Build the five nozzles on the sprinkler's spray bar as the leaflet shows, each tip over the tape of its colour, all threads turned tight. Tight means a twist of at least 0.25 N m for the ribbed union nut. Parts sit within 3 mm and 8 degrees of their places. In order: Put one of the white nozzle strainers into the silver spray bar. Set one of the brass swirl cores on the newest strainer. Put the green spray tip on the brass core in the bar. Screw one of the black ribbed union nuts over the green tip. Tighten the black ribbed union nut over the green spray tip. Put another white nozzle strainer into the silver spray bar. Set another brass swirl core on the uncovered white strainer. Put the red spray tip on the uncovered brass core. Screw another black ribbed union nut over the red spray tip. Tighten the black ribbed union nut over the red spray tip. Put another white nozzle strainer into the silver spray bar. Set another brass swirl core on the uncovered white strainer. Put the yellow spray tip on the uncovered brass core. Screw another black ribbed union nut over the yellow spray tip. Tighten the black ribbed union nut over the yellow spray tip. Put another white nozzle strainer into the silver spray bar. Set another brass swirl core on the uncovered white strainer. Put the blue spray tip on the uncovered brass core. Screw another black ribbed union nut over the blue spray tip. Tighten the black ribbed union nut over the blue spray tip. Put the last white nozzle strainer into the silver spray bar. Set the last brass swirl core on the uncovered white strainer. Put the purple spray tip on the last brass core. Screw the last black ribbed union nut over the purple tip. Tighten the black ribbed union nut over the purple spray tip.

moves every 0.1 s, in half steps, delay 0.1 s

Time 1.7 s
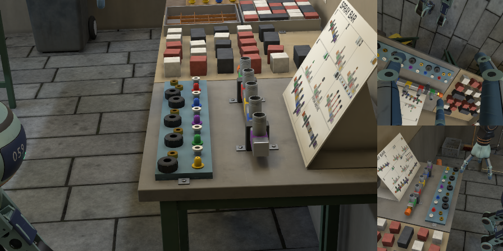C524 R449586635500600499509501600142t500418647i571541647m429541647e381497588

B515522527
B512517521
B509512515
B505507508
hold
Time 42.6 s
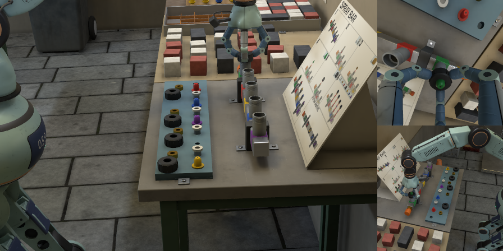C524 R533637652500600500522500598037t500474632i523513632m477514632e456543625

R500500500502606501500
R500502500500604500500
R500502500500604500500
R502500501502606501500
R502500501502606501500
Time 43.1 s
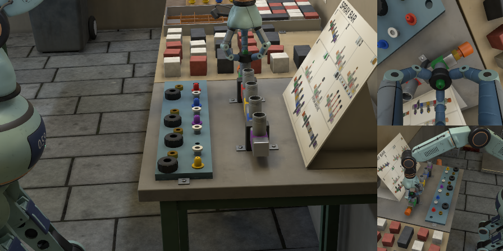C524 R533637652500600500594500535037t500474632i523513632m477514632e456543625

R502500501500604500500
R500500500500604500500
R500500500502604501500
R502500501502604501500
R502500501500606500500
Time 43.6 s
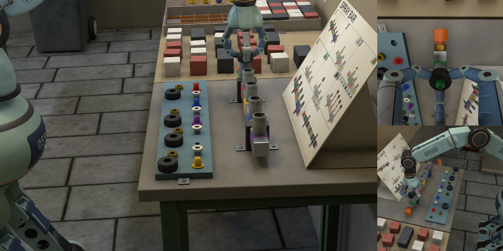C524 R533637652500600500581500441037t500474632i523513632m477514632e457543625

R500500500500604500500t500508496i490495495m509495496
R500500500500606500500
R502500501500606500500
R500500500500604500500
R501500498502604501500
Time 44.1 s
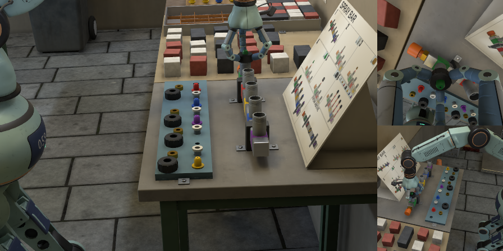C524 R533638652500600500495500400037t500474632i523514632m476514632e457543625

R501500498502606501500
R500500500500604500500
R500500500499598502500
R500500500500560500500
R500500500500520500500
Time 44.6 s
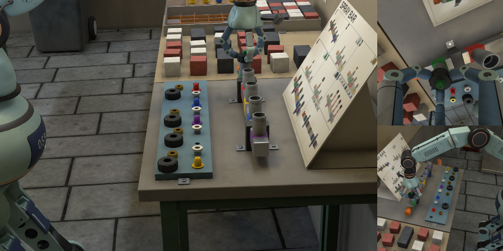C524 R533638652500600500417500444037t500474632i523514632m476514632e457543625

hold
R500500500500500500500
hold
Rt500506497i492496496m508496497
R500500500500492500500t500502499i497498499m503499499
R500500500500484500500t500499500i501500500m499500500
R500500500500478500500t500497500i503501500m497502500
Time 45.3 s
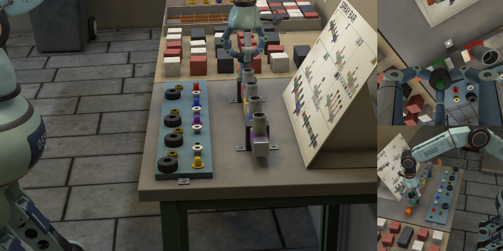C524 R533638652500600500417500445038t500474632i523514632m476514632e457543625

R500502500500470500500t500496500i503502500m497502500
R500502500500440500500
R500500500500408500500t500498500i502501500
R500500500500396500500
R500500500500394500500t500499500
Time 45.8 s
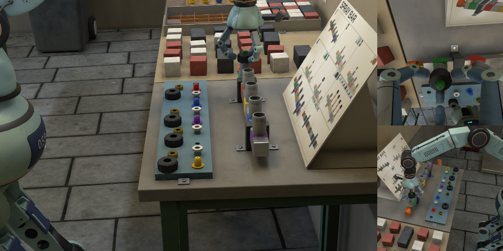C524 R533638652500600500452500412046t500470632i526516633m473516633e457544625

R500500500501394498500
R500500500501394498500
R500500500498392499500
R500500500498392499500
R500500500500392500500
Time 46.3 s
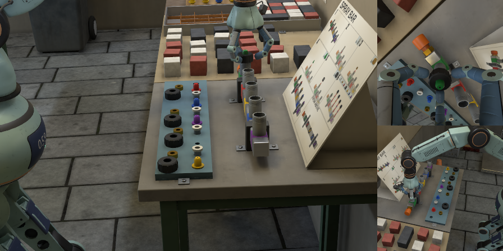C524 R533638652500600500548500412047t500469632i527516633m473516633e457544625

R501500498500394500500
R501500498500392500500
R500500500500392500500
R500500500500394500500
R500500500500392500500
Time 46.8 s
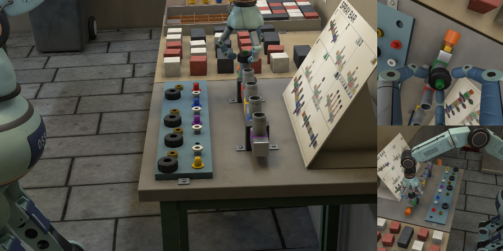C524 R533638652500600500600500495047t500469632i527516633m473516633e457544625

R500500500499392498500
R500500500499394498500
R500498500500394500500
R500500500500392500500
R500500500498392499500
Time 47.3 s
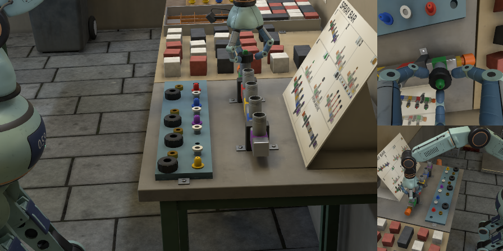C524 R533638652500600500557500582047t500469632i527516633m473516633e457543625

R500500500498392499500
R500500500500392500500
R500500500500394500500
R500500500500394500500
R500500500498394499500
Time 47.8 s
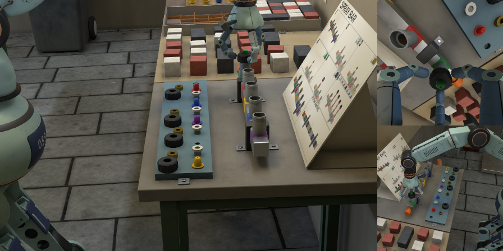C524 R533638652500600500460500591047t500469632i527516633m473516633e457543625

R500500500499394498500
R499500502501392498500
R498500499500394500500
R500500500500400500500
R500500500500438500500
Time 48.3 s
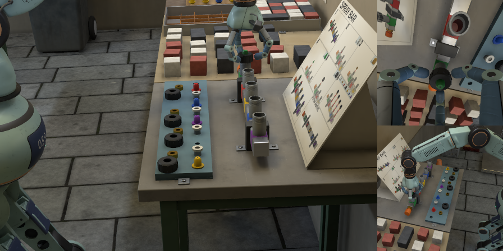C524 R533638652500600500401500515047t500469632i527516633m473516633e457543625

R500500500500480500500
R500500500500496500500
hold
hold
R500500500500504500500t500504500i496497500m504498500
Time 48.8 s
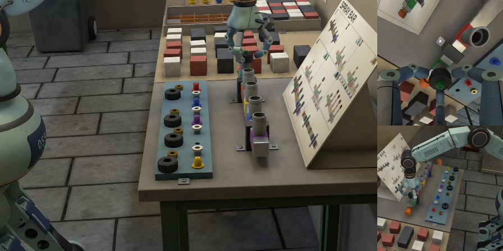C524 R533638652500600500401500486047t500469632i527516633m473516633e457543625

R500500500500516500500
R500500500500552500500i496497500m504498500
R500500500500590500500t500506500i498499500m504497500
R500500500500608500500t500502500i497499499m502498499
R500500500500610500500t500504498i493497496m506496496
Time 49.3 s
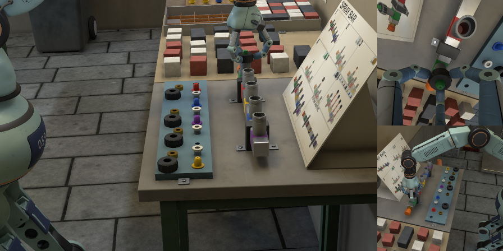C524 R533638652500600500403500524039t500473633i524513633m476514633e457543625

R500500500500610500500t500507496i488494494m510494494
R500500500502610501500t500508496i488494493m510493494
R500500500502612501500
R500498500499610502500i489495494m509494495
R500498500499612502500t500507497
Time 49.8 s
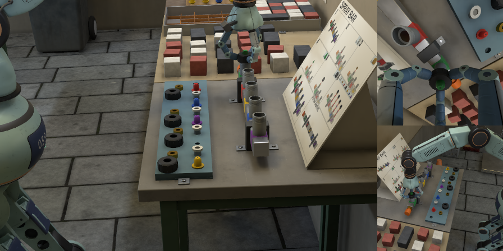C524 R533638652501600500471500596036t500474632i523513632m477514632e456543625

R500498500502608501500
R500498500502610501500
R500498500502610501500
R502498501500610500500
R502498501500610500500
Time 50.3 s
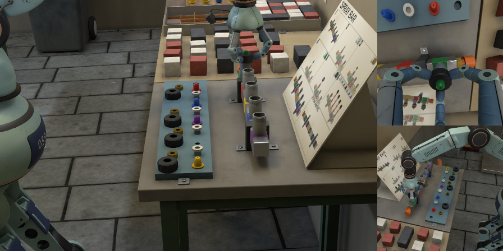C524 R533638652500600500569500573036t500474632i523513632m477513632e457543625

R502498501502612501500
R500500500502612501500
R500498500502610501500
R502498501500610500500
R502498501500610500500
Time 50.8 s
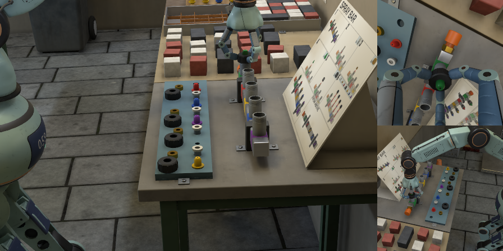C524 R533638652500600500598500478036t500474632i523513632m477513632e457544625

R500498500502610501500
R501498498502612501500
R501498498500610500500
R500498500500608500500
R500498500500608500500
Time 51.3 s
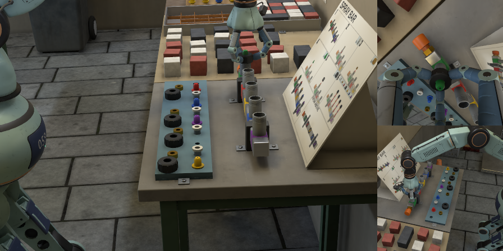C524 R533638652499600500529500404036t500474632i523513632m477513632e457544625

R501498498500610500500
R500498500500612500500
R500498500500610500500
R500498500500602500500
R500498500500564500500
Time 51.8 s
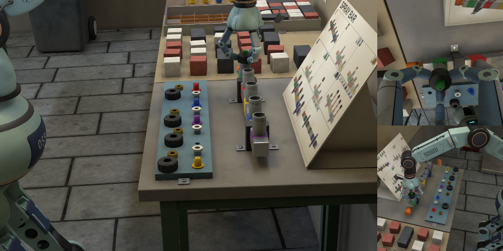C524 R533638652500600500433500426036t500474632i523513632m477513632e457544625

R500498500500522500500
Rt500505497i493497496m506497497
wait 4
R499496498
hold
hold
R499498498500494500500t500504498i494497497m506497498
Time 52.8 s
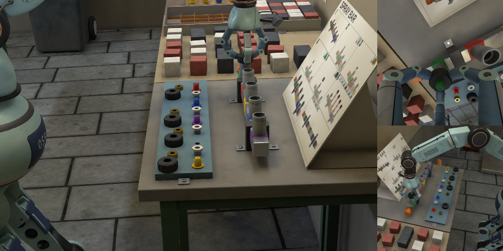C524 R533638652500600500415500447037t500474632i523513632m477514632e457543625

R498498499500484500500t500501499i498499499m502499499
R500496500500478500500t500499500i501500500m499501500
R500498500500468500500t500497500i503502500m498502500
R498498499498438499500t500496500i504502500m497503500
R498500499498410499500m498502500
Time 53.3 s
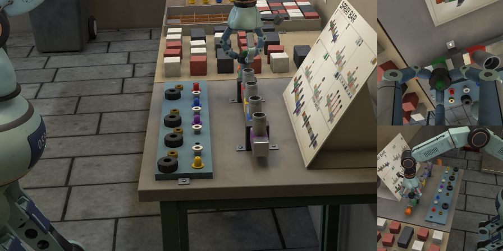C524 R533638652500600500425500434041t500472632i524514633m475514633e457544625

R500500500500396500500
R501500498500392500500t500499500
R501500498500392500500
R500500500500392500500
R500500500501394498500
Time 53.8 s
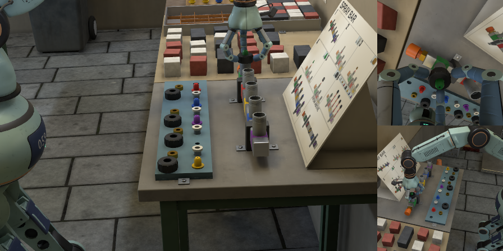C524 R533638652500600500510500401047t500469632i527516633m473516633e457544625

R500500500501394498500
R500500500500392500500
R500500500500394500500
R500500500498394499500
R500500500498392499500
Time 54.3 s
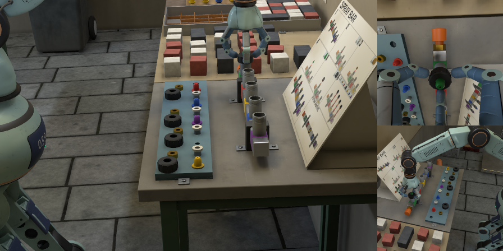C524 R533638652500600500590500455047t500469632i527516633m473516633e457543625

R500500500500390500500
R500500500500392500500
R500500500500394500500
R500500500500394500500
R500500500500394500500
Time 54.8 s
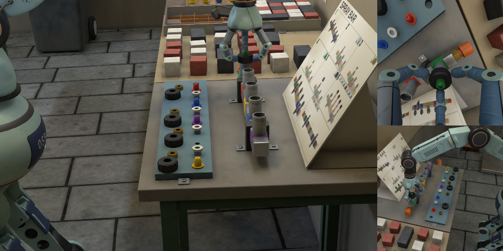C524 R533638652500600500585500553047t500469632i527516633m473516633e457543625

R500500500499394498500
R500500500499392498500
R500500500500392500500
R502500501500394500500
R500500500498394499500
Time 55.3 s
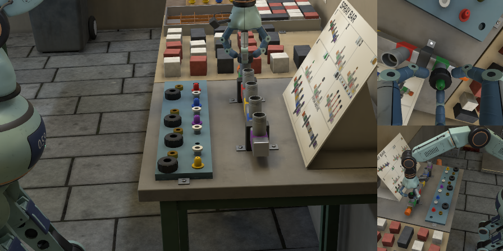C524 R533638652500600500500500600047t500469632i527516633m473516633e457543625

R500500500498392499500
R500500500500392500500
R500500500500394500500
R500500500501392498500
R500500500501392498500
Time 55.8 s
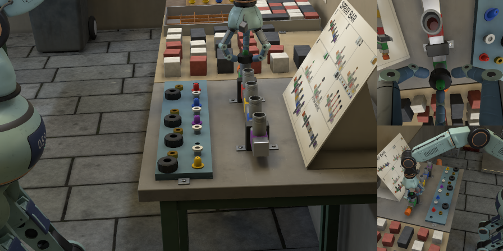C524 R533638652500600500415500553047t500469632i527516633m473516633e457543625

R500500500500400500500
R500500500500438500500
R500500500500478500500
hold
hold
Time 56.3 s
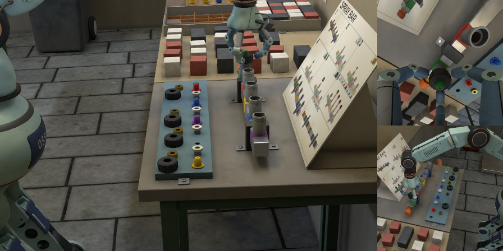C524 R533638652500600500401500487047t500469632i527516633m473516633e457543625

hold
hold
hold
R500502500
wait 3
R500500500500504500500t500504500i496497500m504497500
R500500500500514500500
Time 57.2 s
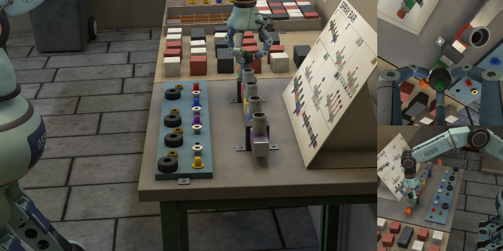C524 R533638652500600500401500487047t500469632i527516633m473516633e457544625

R500500500500550500500i495498500m504497500
R500500500500590500500t500505500i495498500m500499500
R500500500500608500500t500501500i499500499m501499499
R500500500500610500500t500505498i493496496m507495496
R500500500500608500500t500509495i487493492m514491492
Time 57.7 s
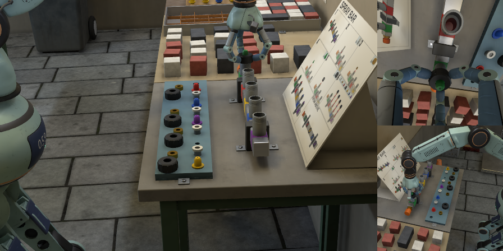C524 R533638652500600500410500544039t500473633i523513633m475515633e457543625

R502500501502610501500t500512493i483491489m517489489
R502500501502612501500t500512494i484491490m516490490
R502498501499612502500
R502498501499610502500
R502500501502610501500
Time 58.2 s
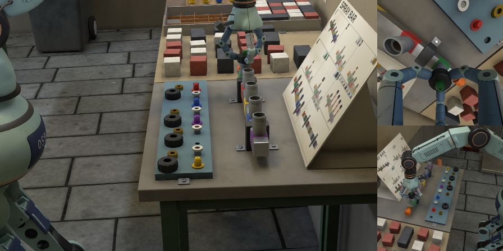C524 R533638652500600500492500600037t500474632i523513632m477514632e457544625

R500500500502610501500
R502500501502608501500
R502500501500612500500
R502500499500612500500
R502500499502610501500
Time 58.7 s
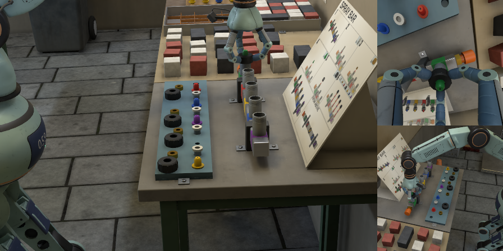C524 R533638652500600499582500557037t500474632i523512632m477514632e457544626

R501500498502610501500
R501500498500610500500
R501500498500608500500
R501500498500608500500
R501500498500612500500
